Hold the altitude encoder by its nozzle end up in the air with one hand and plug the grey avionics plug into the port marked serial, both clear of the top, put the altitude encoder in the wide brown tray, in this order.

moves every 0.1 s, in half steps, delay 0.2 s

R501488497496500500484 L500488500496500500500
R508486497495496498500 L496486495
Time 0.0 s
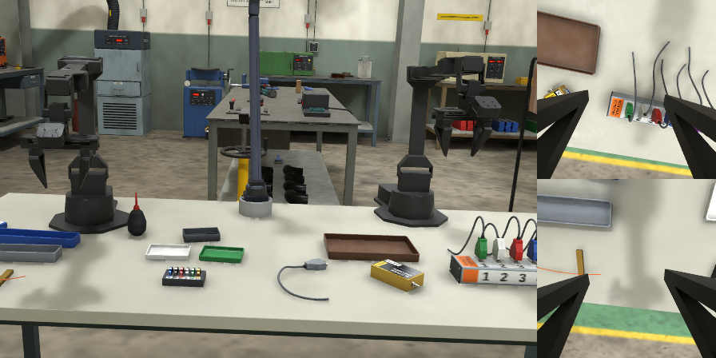C514 R396578531500600502599500516066 L618561571500600502599500516066

R519482499492492495500 L491482488494498502500
R541478502488484492500 L483480478494494502500
R565478504487476488500 L475482467497490503500
R588480508486466486500 L464486456500488504500
R606486510486460484500 L457490448501486504500
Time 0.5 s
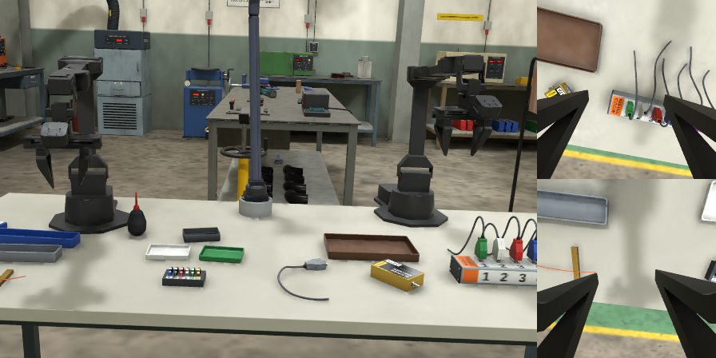C514 R399578531502600500598498520050 L617561570499600501598500519066

R616486508485456482500 L455494442502484506500
R624484505484456480500 L453498441502484506500
R625482505483456478500 L455502442502484506500
R627484504485456478500 L455506442502484506500
R627484504485454478500 L455510442502484506500
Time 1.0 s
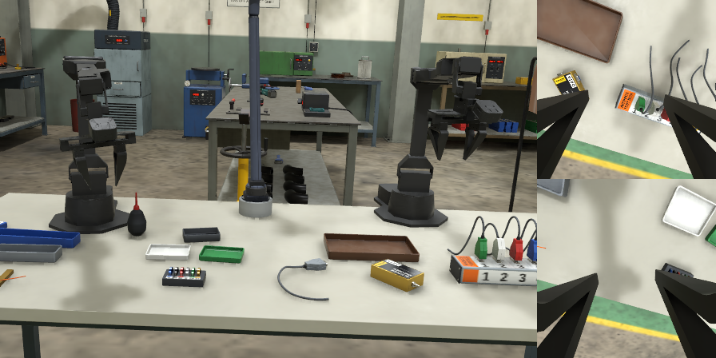C514 R419577533513599495588491547050 L610562560496600505595502530066

R628486506485454478500 L456514444502484506500
R628486506483454478500 L456518446501484504500
R628488506485456478500 L459522447500484504500
R629490508485456478500 L460526449500486504500
R629492508485456478500 L460528449500486504500
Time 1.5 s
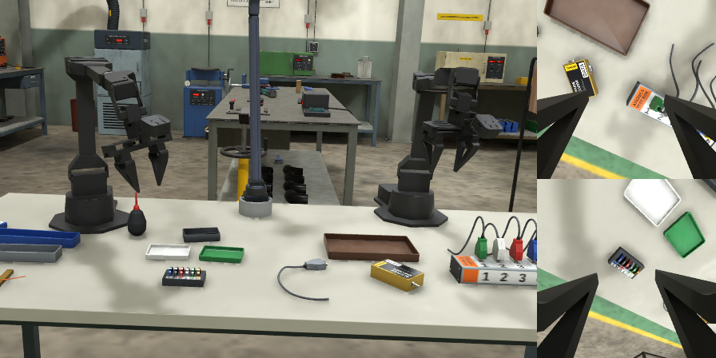C514 R446578535529596495565484575050 L601568548492599510590503543066

R629496510485456478500 L462532450500488504500
R629498510485456476500 L463534452500488504500
R629502510485456476500 L464536454500488504500
R629504510485456476500 L464536456500488504500
R629510510485456478500 L463538456498490505500
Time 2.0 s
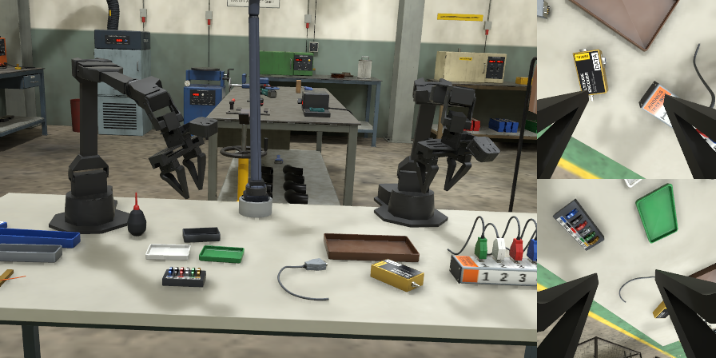C514 R467581538541591499540484590050 L596577540489599512586503551066

R629516510487456477500 L463538458498490505500
R629524510487456475500 L466540461498490505500
R629530510487458475500 L469540462498490505500
R628536510487458475500 L471542462497490503500
R626542513487458477500 L471544462497490503500
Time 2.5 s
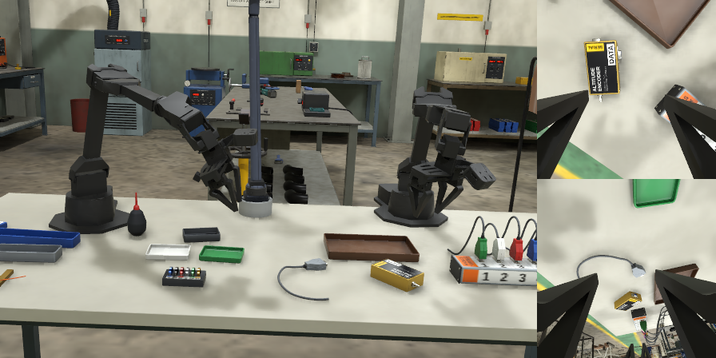C514 R493589540552585508504488599050 L590589532486598514581503559066

R624550514487458477500 L469544462499492503500
R622558512487460477500 L469544462498492505500
R613560511488462479500 L470542464498492505500
R600558512490466480500 L473536467497492503500
R583544510492474484500 L477526472497494503500
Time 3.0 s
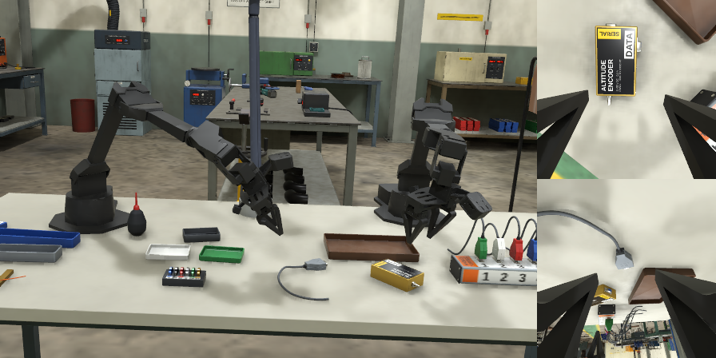C514 R514602542558579517477496597050 L586601527484597516577503564066

R560526508493482486500 L482514479
R542504504494488489500 L486500484
R528488500 L489490487
hold
R515474499497498492500
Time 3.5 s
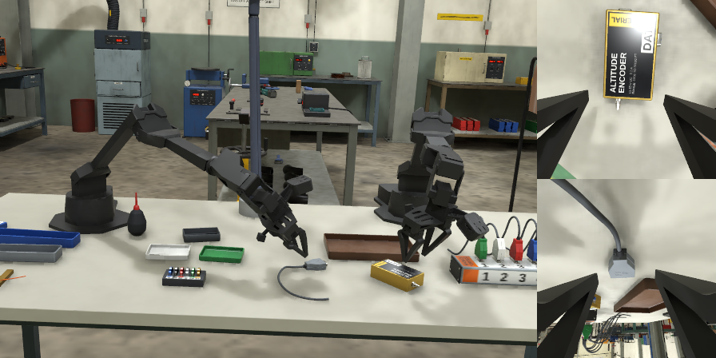C514 R525614544560577524462501593050 L584608523482597517575502566066

hold
hold
R515472499 L490486497496500501500
R519472499500502494500 L492492501498500501500
R524474502 L491502505500500500500
R531478503502502493500 L490512508503500501500
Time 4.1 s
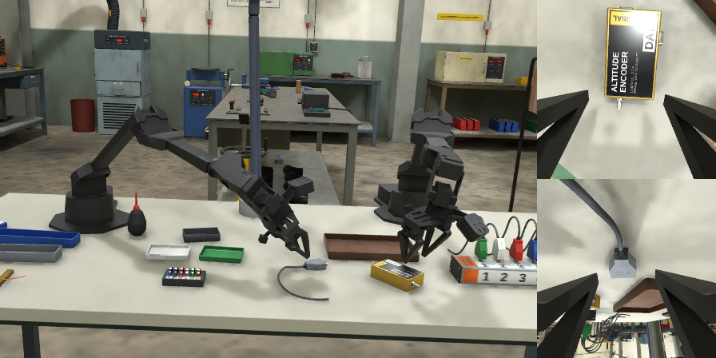C514 R526615544560576524462501592050 L584609523482597516575503566066

R537482508 L488518509
R538486510502500493500 L488522509501502502500
R535486508 L489518506
R528484507 L489510504
R522480502
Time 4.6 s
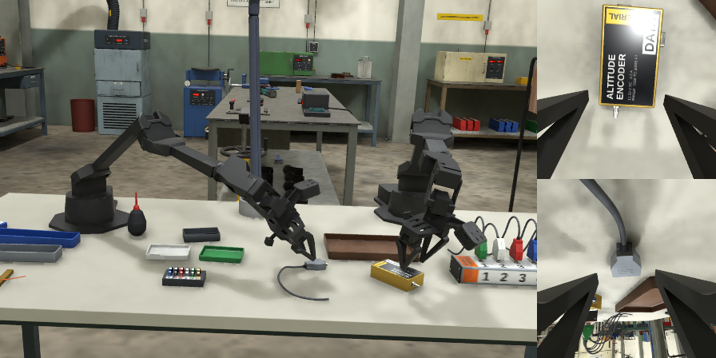C514 R530616545561575525463499593050 L583613525482597519575501567066

hold
hold
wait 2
R513474501 L491492499
R516476503 L491496499
R521482505 L490508502
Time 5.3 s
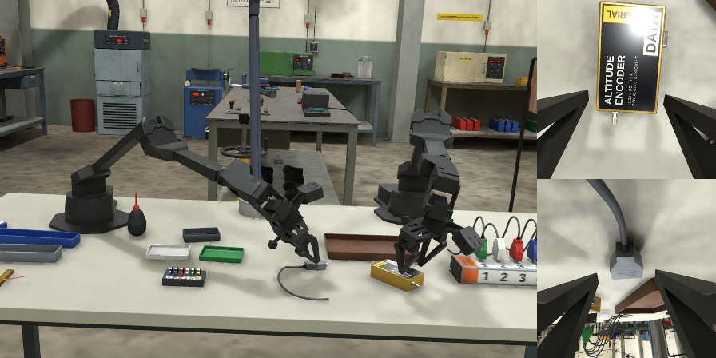C514 R532618545561575525463499593050 L583615525482597519575501566066

R525488505 L488518507
R529492509495500493500 L486526507
R531496508 L486526507
R528492507 L486518503
R525486505 L488512502
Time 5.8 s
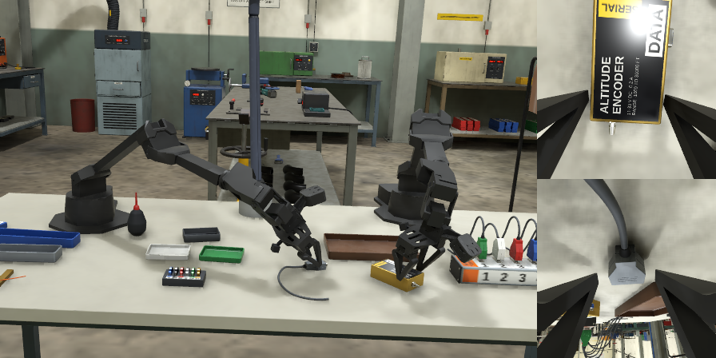C514 R534621546561575525463499593050 L582621526482597519575501566066

R520480503 L490504502
hold
hold
hold
R513472500498502494460 L491490499498502501460
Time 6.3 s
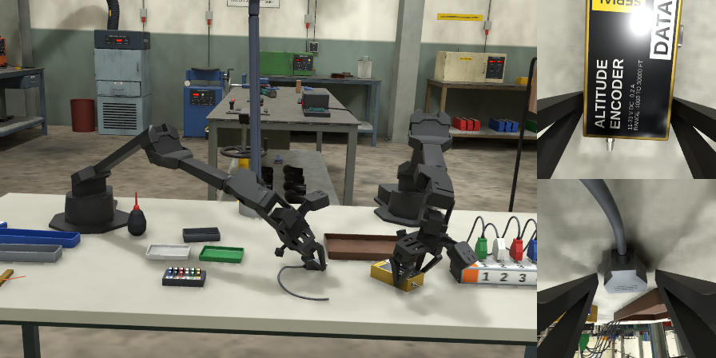C514 R536623547561575525463499593050 L581624527482597519575501566066

R513472500498502494460 L491488499498502501460
R513472500498500494460 L491488499498502501460
R513472500498500494463 L491488499498502501490
L491488499496502501490
L491488499496502501490
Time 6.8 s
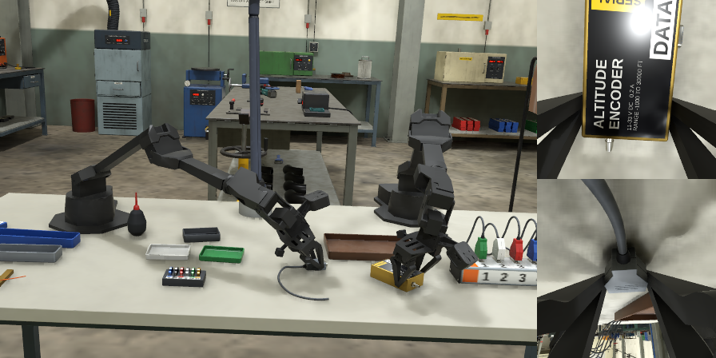C514 R536623547561575525463499593032 L581624527482597519575501566059

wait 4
R513444500495500493500 L490464491492502501500
R513418500494498489500 L488440485488500502500
R513396500498500488500 L488426485
R512376498501502487500 L488416485
R511360500512504485500 L492408490486498503500
R507356506520506484500 L495408498487498505500
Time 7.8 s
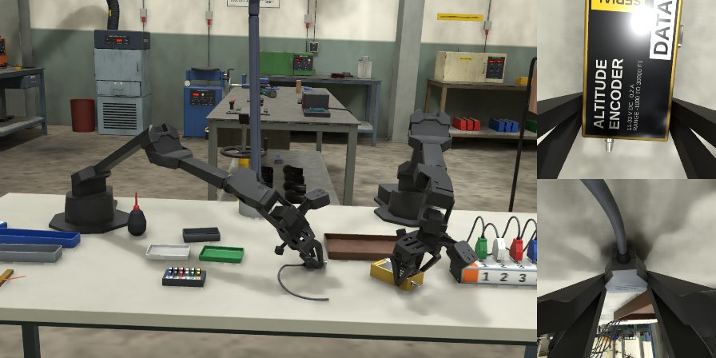C514 R536621547561575526463497593032 L581623527482596519575500567059

R504358511529508485500 L496406501482498509500
R504360516535510485500 L498406507479496512500
R503362520539510485500 L499406509473496514500
R505364524541510485500 L500404513472494517500
R503370525541510485500 L499404515472492517500
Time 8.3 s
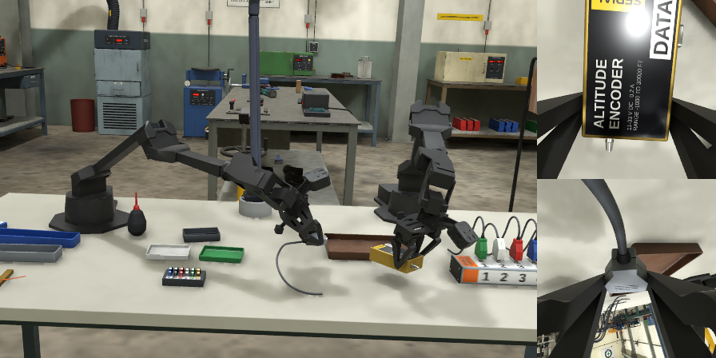C514 R536606552564566540469475592032 L580612529478597513573507567059

R502376527542510487500 L498406518470492517500
R499378526544510486500 L496408518470492517500
R498384529545510488500 L497410520470492517500
R499386526545512488500 L497412520470492517500
R501386525544512486500 L497412520473492519500
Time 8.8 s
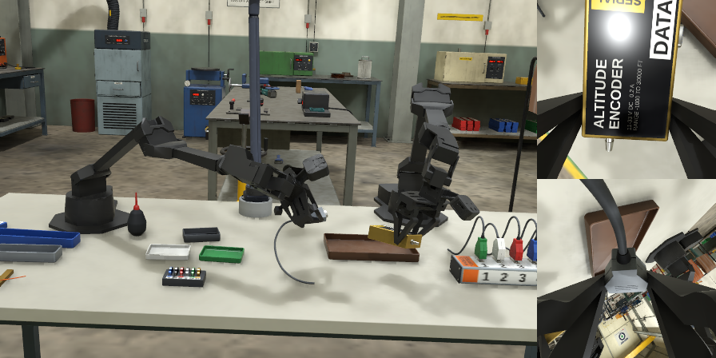C514 R536595557568551553474450582032 L580602533469595500569522568059

R503388526544512486500 L497414520473492519500
R504390528544512486500 L498416522473492519500
R507392530545510488500 L498418522470490517500
R505394532544510486500 L498420522470490517500
R507396536546510485500 L498422522470492517500
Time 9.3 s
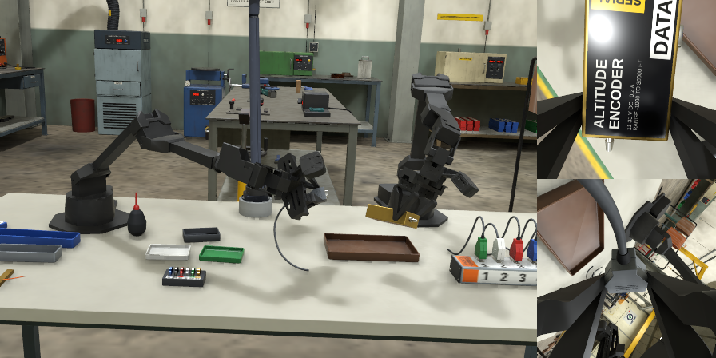C514 R536584563573531561479426563032 L579592538460590486563539567059

R506398538546510485500 L498426522472492517500
R506400538546508487500 L498428522473492519500
R504404535546508487500 L498430522473490519500
R505406532546510487500 L500432523473490519500
R505408530546510487500 L500434523472490517500
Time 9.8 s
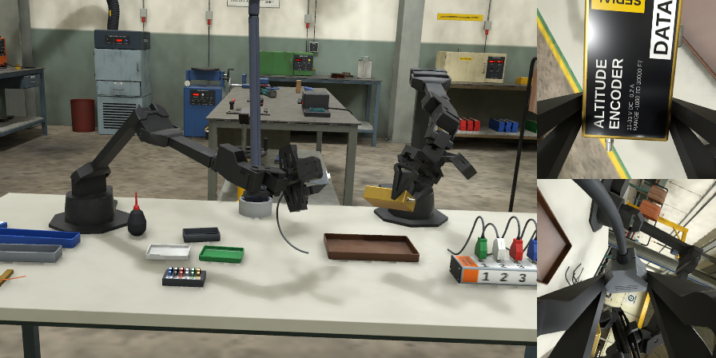C514 R538574568579506561480408534032 L577582543451582470554556563059

R505410530546510487500 L500436523472490517500
R505412530546510487500 L498438524473490519500
R505414530546510487500 L498442524473492519500
R505416530546510487500 L498444524473492519500
R504418528546508487500 L498446524473490519500
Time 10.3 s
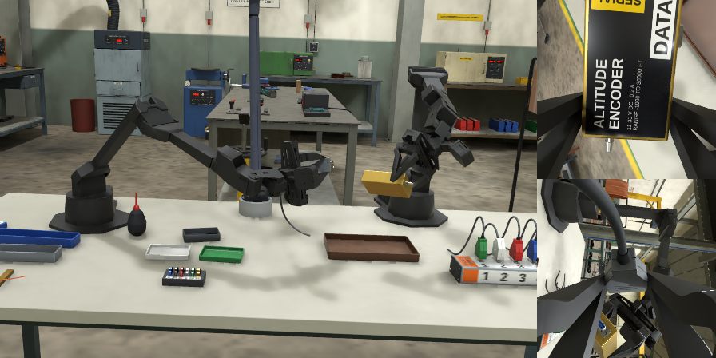C514 R540568572583486554480402506032 L577575548446573457546568557059

R504420528546508487500 L498446524473490519500
R505422524544508486500 L498448524475490518500
R508424521542508487500 L496450525475490518500
R516438513536508489500 L495450525475492518500
R521450505527506492500 L491452529475492518500
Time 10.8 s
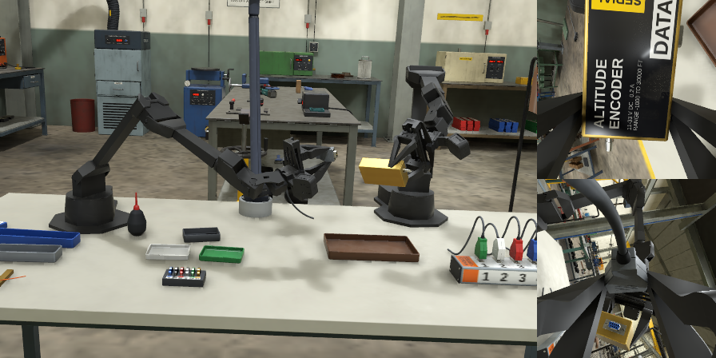C514 R542563576586468541477406476032 L576570553441560445536580548059

R525458497516504492500 L489454528477494517500
R525466493 L490458525478494517500
R523470492 L491462521482496515500
R515470494 L495468515487496511500
L495472510
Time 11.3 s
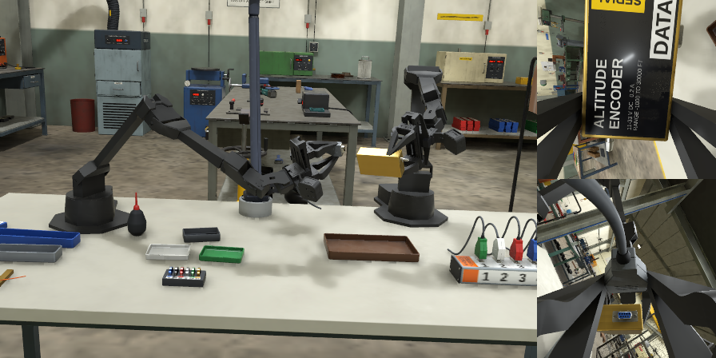C514 R547561576587462532474411462032 L575565558439545435525589538059

R504468500
hold
R501468504498498494500
R500468504
hold
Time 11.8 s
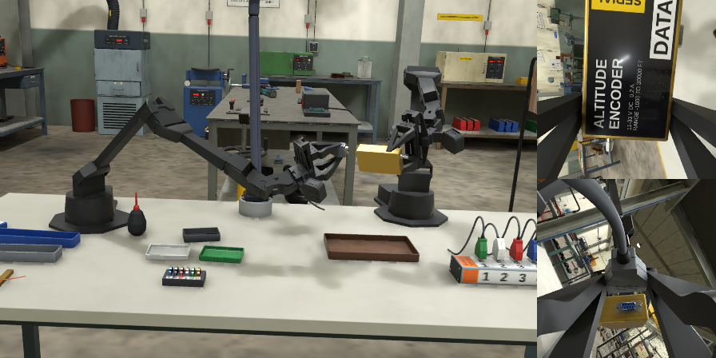C514 R549561575587462532474411462032 L575564559438543434523590537059

hold
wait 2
R499468496500502494500
R499468492500504494500
R501468480502506493500
R502470471502510493500
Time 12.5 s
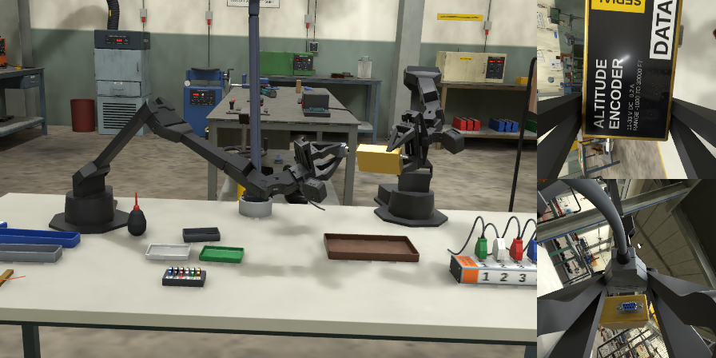C514 R549561575587462531475411462032 L575564559438543434523590537059

R505472468502510493500
R506472466502510495500
R507472472
R507470478
R505470485
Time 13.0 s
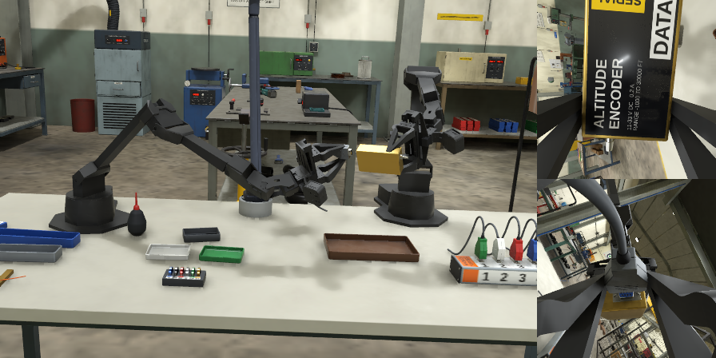C514 R550561571589462526474412461032 L575564559438543434523590537059

R502468489
R501468491498500494500
hold
R497468492
hold
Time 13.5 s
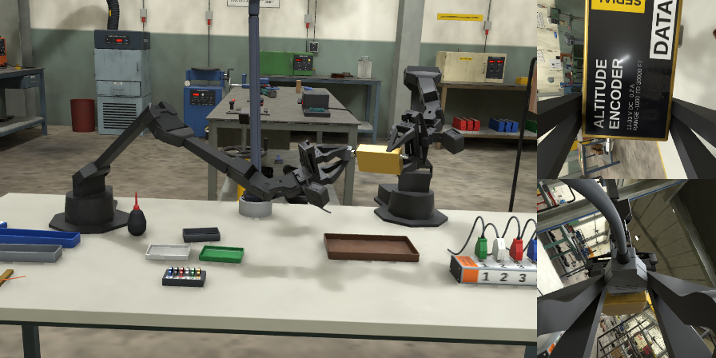C514 R552562570589462526474412461032 L575564559438543434523590537059

hold
R497468492
R500470494497502492500
R502470493
R504470492
R505468490 L493478505492502503500
R503468486 L488478507
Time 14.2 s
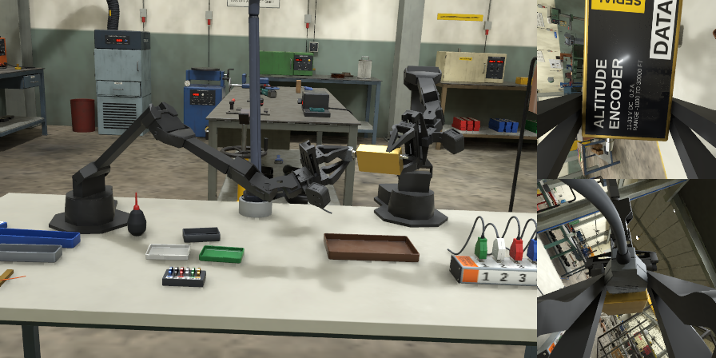C514 R552562570589462526474412461032 L575564559439543434523590537059

R500468477498504494500 L476480515494508502500
R499470468499506496500 L463480522497514503500
R494472455500510496500 L447482535497520503500
R490474440501512497500 L429482545497528503500
R487478426503516497500 L414484555497532503500
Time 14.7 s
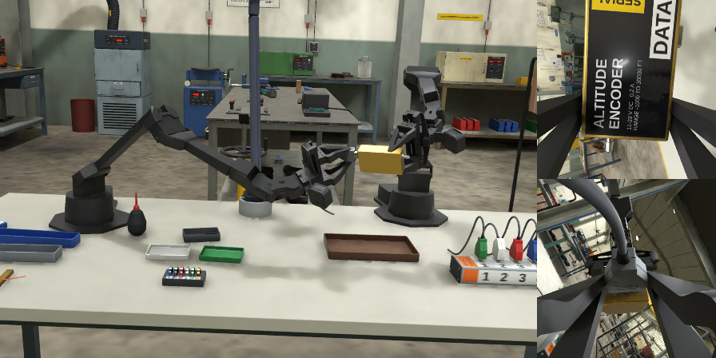C514 R553562569589462526474411462032 L576564558439543433523590537059

R485480414503518497500 L403484561497536503500
R484480412 L402484564497538503500
R484478410
hold
hold
R485472431503516497500 L426480547498528505500
